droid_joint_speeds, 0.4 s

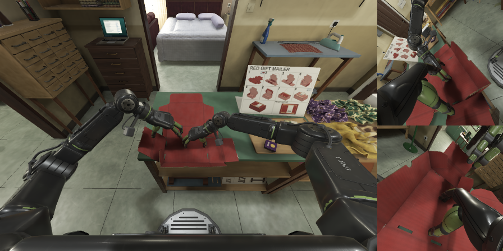R joints 70 31 -93 85 101 -45 -47, 466 -34 817, 1 1 -100, 2 100 1, 84, tips 15 -3 125, 24 97 125, 6 97 125, -9 40 66, -21 39 59. L joints 49 38 -44 109 79 -81 -34, 436 97 951, 11 1 -99, -6 100 1, 96, tips 18 13 123, 24 -107 124, 6 -106 125, -10 -40 68, -21 -39 62. Torso joints 434. Base. Head 0 49. Camera 99 1 1400, 66 0 -75, 0 -100 0

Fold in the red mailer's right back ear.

[0.02, 0.01, 0.01, 0.01, 0.01, -0.02, 0.01, 0.28, -0.001, -0.002, -0.001, 0.000, 0.000, 0.000, 0.000, 0.000, 0.000, 0.000, 0.000, 0.000, 0.000, 0.000, 0.000, -0.02, -0.06, -0.05, -0.02, -0.08, 0.04, 0.02, 0.14, -0.001, -0.027, 0.005, 0.001, 0.023, 0.005, 0.000, 0.024, 0.001, 0.001, -0.001, -0.002, 0.000, 0.000, 0.000, 0.000, 0.000, 0.000, 0.000, 0.00, 0.00]
